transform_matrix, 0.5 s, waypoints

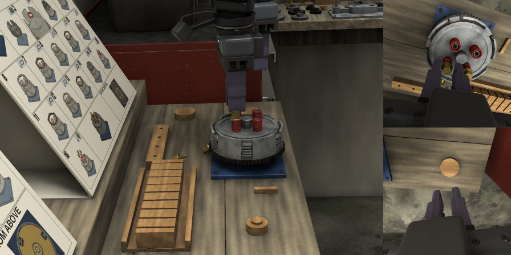R 309 -201 120, 0 0 -100, 26 -97 0, 17. L 358 -20 107, 0 0 -100, -10 99 0, 21. Base. Camera 374 922 468, 6 -92 -40, -100 -4 -5
right matrix: 0.966 0.258 0.000 0.309 0.258 -0.966 0.001 -0.201 0.000 -0.001 -1.000 0.120; gripper: 0.017
left matrix: -0.995 -0.102 -0.002 0.358 -0.102 0.995 -0.004 -0.020 0.002 -0.003 -1.000 0.107; gripper: 0.021
base: 0.000 0.000 0.000

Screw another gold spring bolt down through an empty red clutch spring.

right matrix: 0.966 0.258 0.000 0.309 0.258 -0.966 0.001 -0.201 0.001 -0.001 -1.000 0.119
left matrix: -0.401 -0.916 0.002 0.358 -0.916 0.401 0.005 -0.020 -0.006 0.000 -1.000 0.107
